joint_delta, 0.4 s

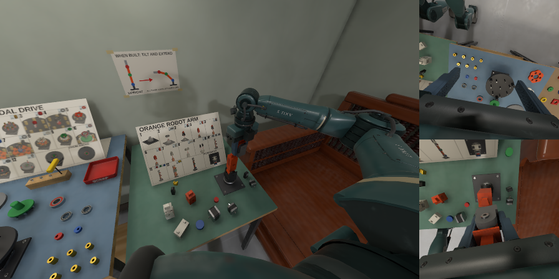R joints 78 60 -76 104 -95 95 34, 450 -296 241, 0 0 -100, 16 -99 0, 37. L joints 31 117 -17 127 118 -89 26, 274 393 379, 0 0 -100, 0 100 0, 110. Torso joints 381. Base. Head -22 38. Camera 109 -32 621, 73 -29 -62, -37 -93 0

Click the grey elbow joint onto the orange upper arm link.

R496457497447481494577463 L500500499500500500500500 B500500500 E500500
